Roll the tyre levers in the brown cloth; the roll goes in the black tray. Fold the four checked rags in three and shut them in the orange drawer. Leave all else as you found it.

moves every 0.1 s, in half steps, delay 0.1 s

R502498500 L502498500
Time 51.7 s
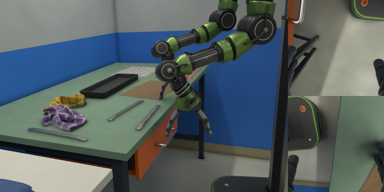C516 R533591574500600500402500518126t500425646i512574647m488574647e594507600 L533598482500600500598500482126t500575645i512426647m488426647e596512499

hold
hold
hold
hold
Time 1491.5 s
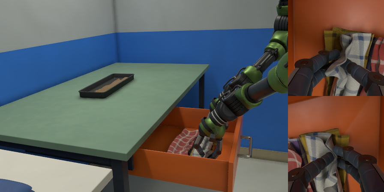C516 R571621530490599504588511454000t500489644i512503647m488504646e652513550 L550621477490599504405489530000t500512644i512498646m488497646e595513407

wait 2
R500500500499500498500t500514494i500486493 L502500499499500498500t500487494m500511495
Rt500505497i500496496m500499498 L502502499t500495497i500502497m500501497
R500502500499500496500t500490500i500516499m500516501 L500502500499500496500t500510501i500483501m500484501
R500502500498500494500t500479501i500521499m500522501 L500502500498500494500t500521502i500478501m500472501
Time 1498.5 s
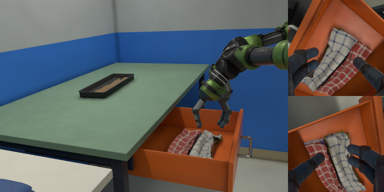C516 R573587539493600503580508441037t500473645i512527646m488528647e669506550 L551587475494600502401494488057t500537646i512463647m488464647e597509397

R488530481504490505500t500501501i500498501m500498501 L491532547500512500500t500495500i500505500m500505500
R486532482504490505500t500503500i500498500m500498500 L491532547499512498500t500494500i500505500m500505500
R485532480505490507500t500508498i500494499m500493498 L492532549499512498500t500494500i500505500m500505500
R485532480505490507500t500502500i500498500m500498500 L492534549499512498500t500494500i500505500m500505500
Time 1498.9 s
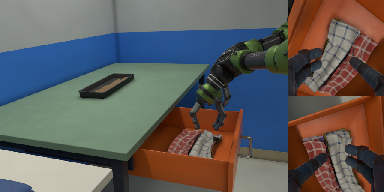C516 R571592536490599505583511446029t500477645i512523646m488523647e666508552 L549593482494600502400494495045t500531646i512469647m488469647e595512403

R488534481504490505500t500497501i500500501m500500501 L491534547500512500500t500494500i500505500m500505500
R488536481504490505500 L492538544500510500500t500494500i500505500m500505500
R489540483504492505500m500501500 L494542539500508500500t500494500i500505500m500505500
R493546488 L496548527500506500500t500494500i500505500m500505500
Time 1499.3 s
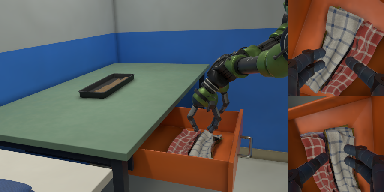C516 R568598533486599507586515451026t500478645i512522647m488522647e662509554 L548598490495600502400495501032t500524646i512475647m488475647e592515411

R495552493 L498554516500504500500t500494500i500505500m500505500
R499558496 L500556506t500494500i500505500m500505500
R499560498 L501558502t500494500i500505500m500505500
R501560497 L500558500t500495500i500505500m500505500
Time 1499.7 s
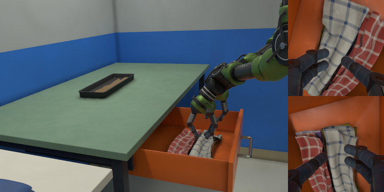C516 R567606532485598508587517453028t500477645i512522647m488522646e657511553 L547607493495600502400495504019t500516646i512481647m488481647e590516417

R502558499 L500560500i500505500m500505500
R502556499 L501558497i500506500m500505500
R500552500 L502552499t500498499i500501499m500501499
R500544500 L501544497t500495498i500503499m500503499
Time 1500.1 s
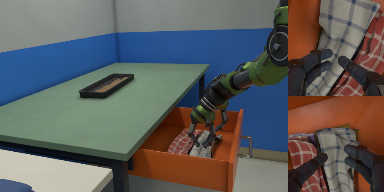C516 R567616532485598508587517453028t500477645i512522647m488522646e652513551 L547617494495600502400495504008t500512646i512487647m488487647e589517421

R500536500 L500534500t500499500i500502500m500502500
R502526499 L502526499t500501500
R502516499 L502518499t500502501
R502508499 Li500501500m500501500
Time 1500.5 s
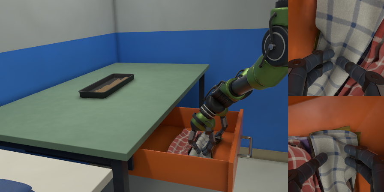C516 R567623532485599508587517453028t500477645i512522647m488522646e649514549 L547623493495600502400495504004t500510645i512489647m488489646e588518425

hold
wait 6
R501500497
hold
hold
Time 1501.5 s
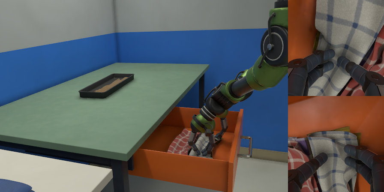C516 R567624532485599508587517453028t500477645i512522647m488522646e648515548 L547624493495600502400495504004t500511646i512490647m488490646e587518426

hold
hold
L501500497
R500500500
hold
R500502500
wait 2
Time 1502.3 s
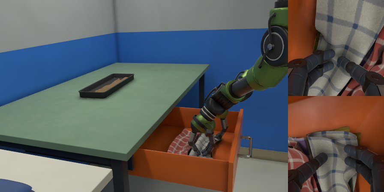C516 R567624531485599508587517453028t500477645i512522647m488522646e648515548 L547624493495600502400495504004t500511646i512490647m488490646e588518426

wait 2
R501500504
R503500507
R506502510
R506502510 L500500500
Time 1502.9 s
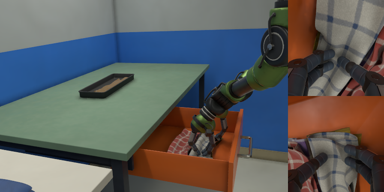C516 R567624532485599508587517453028t500477645i512522647m488522646e648515548 L547624493495600502400495504004t500511646i512490647m488490646e588518426

R507502512
R505502513
R505502513
R504502511
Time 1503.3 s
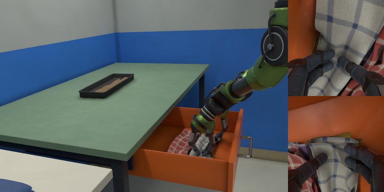C516 R568625534485599508587517453028t500477645i512522647m488522646e649514548 L547625493495600502400495504004t500511646i512490647m488490646e587518426

R504502511 L502500499
R505502513
R504502511
R506502510
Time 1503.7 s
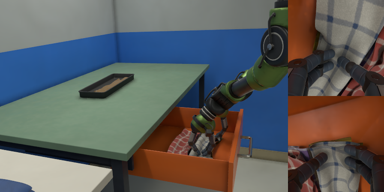C516 R569625536485599508587517453028t500477645i512522647m488522646e650514547 L547625493495600502400495504004t500511646i512490647m488490646e587518426

R504502511
R504502511 L500500500
R504502509
hold
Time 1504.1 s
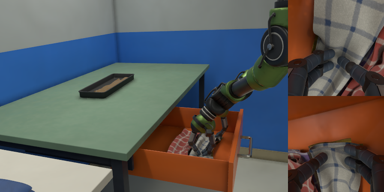C516 R569625538485599508587517453027t500477645i512522647m488522646e652514546 L547625493495600502400495504004t500511646i512490647m488490646e587518426

hold
Rm500501501
Ri500501500
hold
R502498499 L502496499
R502490499 L502490499
R502476499i500501500 L502476499
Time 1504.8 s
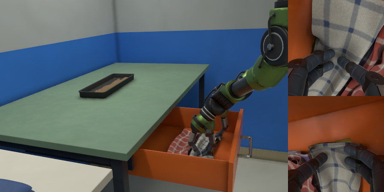C516 R570625538485599508587517453027t500477645i512522647m488521647e652514546 L547625493495600502400495504004t500511646i512490647m488490646e587518426

R500458500m500501500 L500458500
R501442502 L504440499502494499500
R499426503498502501500 L511428496506486498500
R499422507497506499500i500499500 L517424495510478498500
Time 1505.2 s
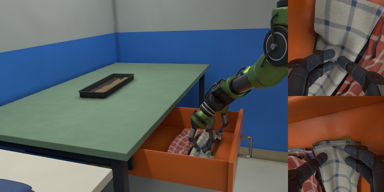C516 R570619539485599508587517453028t500477645i512523647m488522647e658512548 L547618493495600502400495502004t500511646i512490647m488490646e589517420

R497424510497508499500 L523428493512470497500
R498430512497508497500 L524432495514466497500
R498432512497508497500m500499500 L526436494515464494500
R497434514496510500500 L527438493515464494500
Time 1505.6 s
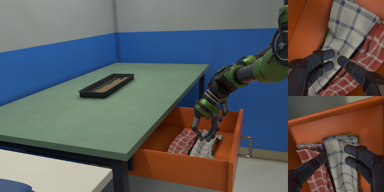C516 R569608540486599507585516450028t500477645i512522647m488523647e663510547 L550607493496600508401497488004t500511646i512490647m488490646e590516415

R497434519496512500500 L529442493514464492500
R497438531496518500500 L536450492512464493500
R495440547495524498500 L545462493512464493500
R495444562495530498500 L553474492513464495500
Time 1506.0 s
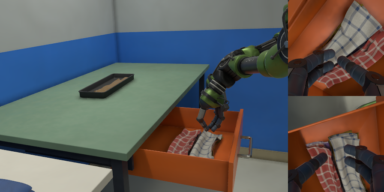C516 R569596544487599505581514442027t500477645i512522647m488522647e668508543 L556597492497599516406503466004t500511646i512490647m488490646e590514408

R493446569494532496500 L556480490513464495500
R493448574496534495500 L558482490512464493500
R494446576496534495500 L560484489512464493500
R494448576497534497500 L558484490513464490500
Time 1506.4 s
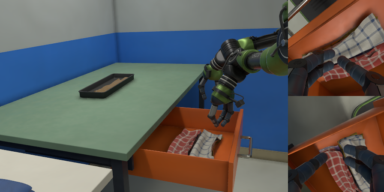C516 R568588553489599504571510430027t500477645i512522647m488522647e668508534 L564593491496597522414508450004t500511646i512490647m488490646e587513405

R495448573497534497500 L558484490513464490500
R495452569497532497500 L554486489512468491500
R496458560499528496500 L548488491510472492500
R495466547499522496500 L536490494508478493500
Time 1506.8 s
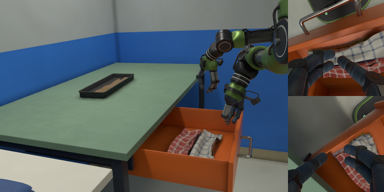C516 R567580565492600503556507418027t500477645i512522647m488522647e663510526 L573591489495596529426516434004t500511646i512490647m488490646e582512402

R496476534499516498500 L526492496504484494500
R499484520 L516494498503490497500
R500492511
hold
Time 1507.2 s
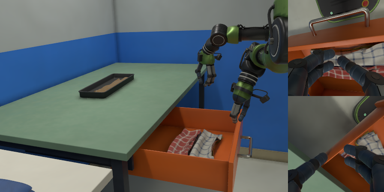C516 R566575572493600503547505412027t500477645i512522647m488522647e658511524 L578589488495595531434520427004t500511646i512490647m488490646e579512401

L502500499
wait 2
L504502499
L509506496502498499500
L519514493502492499500
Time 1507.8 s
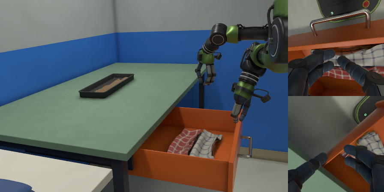C516 R566575573493600503547506412027t500477645i512522647m488522647e658511524 L579589488495595532435521427004t500511646i512490647m488490646e579512401

L528520489504488500500
L538526487504484500500
L543532485506484500500
L537540485504486500500
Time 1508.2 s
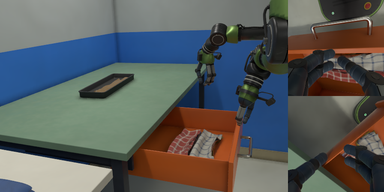C516 R566575573493600503547506412027t500477645i512522647m488522647e658511524 L583592487493594533439522424004t500511646i512490647m488490646e576512402

L528548489504488500500
L517554493503492501500
L507558497501496502500
L502556499500498504500
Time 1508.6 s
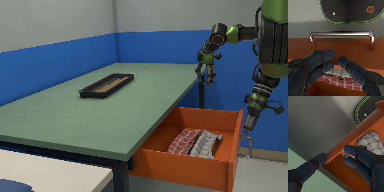C516 R566575572494600503547506412027t500477645i512522647m488522647e658511524 L588599485490593535445524420004t500511646i512490647m488490646e573513405

L500550500
L501538502
L500526500
L500514500
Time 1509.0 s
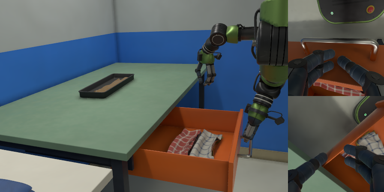C516 R566575573493600503547506412027t500477645i512522647m488522647e658511524 L588608485487593535445523420004t500511646i512490647m488490646e574514409

hold
hold
hold
L498500501501500502500
L496500501
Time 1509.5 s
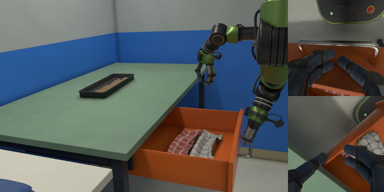C516 R566575573493600503547506412027t500477645i512522647m488522647e658511524 L588610485487593535445523420004t500511646i512490647m488490646e574514410

L493500503
L487498505499500503500
L481498507
L476500510500498504500
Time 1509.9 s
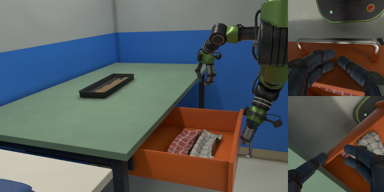C516 R566575573493600503547506412027t500477645i512522647m488522647e658511524 L586610486486593535445522420004t500511646i512490647m488490646e575514410

L472500511
L465500514502498506500
L459500516500498506500
L454500519501498508500
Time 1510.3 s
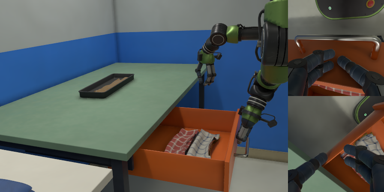C516 R566575572493600503547506412027t500477645i512522647m488522647e658511524 L582610488484592535445521419004t500511646i512490647m488490646e577514410

L448500521501498508500
L446500522501498508500
L445500524501498508500m500501500
L445500524501498508500
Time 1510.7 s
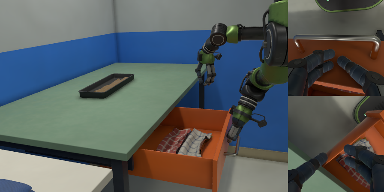C516 R566575573493600503547506412027t500477645i512522647m488522647e658511524 L572610491480591535445519419004t500511646i512490647m488489647e581515411

L445500524502498510500
L444500522502498510500m500501500
L444500522500498511500m500501500
L444500522499498509500
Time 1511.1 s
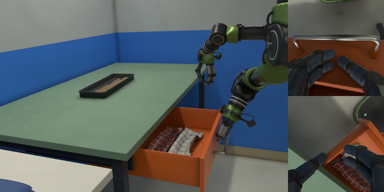C516 R566575573493600503547506412027t500477645i512522647m488522647e658511524 L564610495476590535444517419004t500511646i512490647m488489647e584516413

L444500522499498509500
L446500522502498510500
L445500524502498510500m500502499
L447502523502498510500
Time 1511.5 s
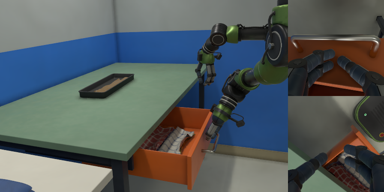C516 R566575573493600503547506412027t500477645i512522647m488522647e658511524 L554610499470589535444514418004t500511646i512490647m488489647e586517418

L445500524500498511500m500503499
L444500522501498513500
L444500522501498513500
L444500522501498513500
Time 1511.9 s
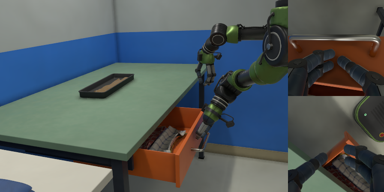C516 R566575573493600503547506412027t500477645i512522647m488522647e658511524 L545610503465587535444511418004t500511646i512490647m488490647e587517424

L446500522501498513500
L446500522501498513500
L446500522501496513500
L444500522501496513500
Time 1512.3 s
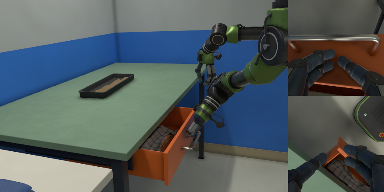C516 R566575573493600503547506412027t500477645i512522647m488522647e658511524 L537610506459584535444508417004t500511646i512490647m488490647e586518428

L446500522502496510500
L448500521502498510500
L454500519502498510500
L457500517500498511500
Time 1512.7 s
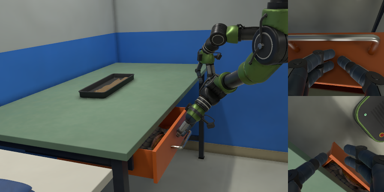C516 R566575573493600503547506412027t500477645i512522647m488522647e658511524 L527610510453581535445505416004t500511646i512490647m488490647e585518435

L465500514
L468500513500498506500
L474500510
L480500508501498504500
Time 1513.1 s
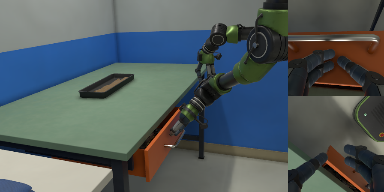C516 R566575573493600503547506412027t500477645i512522647m488522647e658511524 L522611512450579535446503416004t500511646i512490647m488490647e583518439

L485500506501500504500m500502499
L491500504
hold
hold
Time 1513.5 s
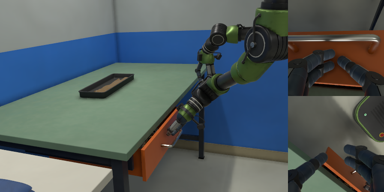C516 R566575573493600503547506412027t500477645i512522647m488522647e658511524 L520611513449578535446502416003t500511646i512490647m488491646e582518441

L499498498
hold
Lm500501500
hold
L498500501
L494500502m500501500
L493500503
L491500504m500501500
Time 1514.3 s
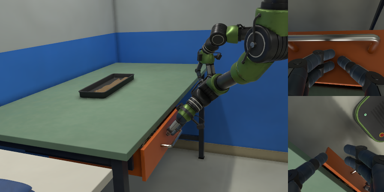C516 R566575573493600503547506412027t500477645i512522647m488522647e658511524 L520611513449578536446502416003t500511646i512490647m488491646e582518441

L491500504m500499500
L491500504
L491500504
L489498504
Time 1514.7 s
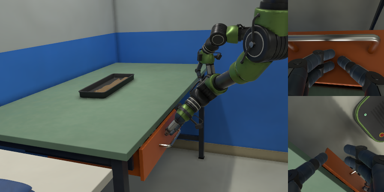C516 R566575573493600503547506412027t500477645i512522647m488522647e658511524 L518611514449578535446502416004t500511646i512490647m488491646e582518443

L489498504
L489498504
L491500504m500500501
L491500504
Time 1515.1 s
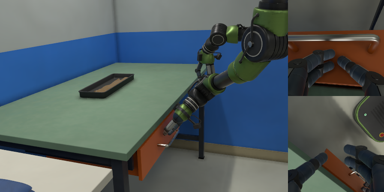C516 R566575573493600503547506412027t500477645i512522647m488522647e658511524 L516611514449578535446502416004t500511646i512490647m488490646e581517444

L491500504
Lm500499501
L494500502
L494500502
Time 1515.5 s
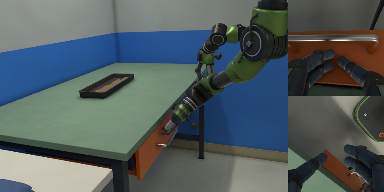C516 R566575573493600503547506412027t500477645i512522647m488522647e658511524 L515611515449578536446502416003t500511646i512490647m488491647e581517445

hold
L494500502m500498501
hold
L494500502
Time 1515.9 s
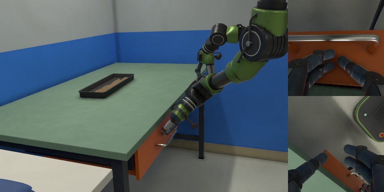C516 R566575573493600503547506412027t500477645i512522647m488522647e658511524 L514611515449578535446502416003t500511646i512490647m488491647e580517445

L494498502
L493498503
L491500504
L500500500
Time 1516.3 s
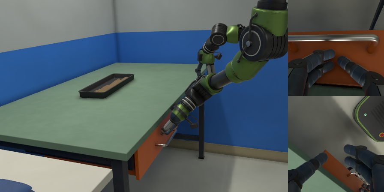C516 R566575573493600503547506412027t500477645i512522647m488522647e658511524 L514611515449578535445502416004t500511646i512490647m488490647e580517445

hold
hold
Lm500499500
hold
hold
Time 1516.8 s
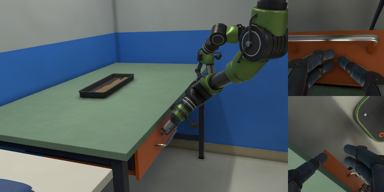C516 R566575573493600503547506412027t500477645i512522647m488522647e658511524 L514611515449578535446502416004t500511646i512490647m488490646e580517445

L506498500
L512496497
L524492490
L535490484497498499500m500501500
L543488483
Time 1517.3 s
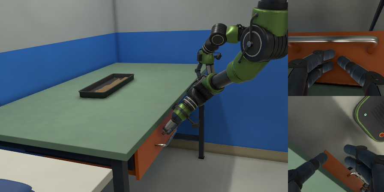C516 R566575573494600503547506412027t500477645i512522647m488522647e658511524 L517610514449578535446502416004t500511646i512490647m488489647e582518443

L545486482
L537488485
L527492487
L515496494
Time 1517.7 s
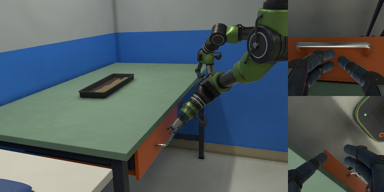C516 R566575573493600503547506412027t500477645i512522647m488522647e658511524 L523608512449579534446502416004t500511646i512490647m488490647e583518439

L507498497
hold
hold
Rt500496500i500504500m500504500 L503496497499502498500t500504500i500496500m500496500
Rt500488500i500513500m500513500 L506492493497502497500t500512500i500488500m500488500
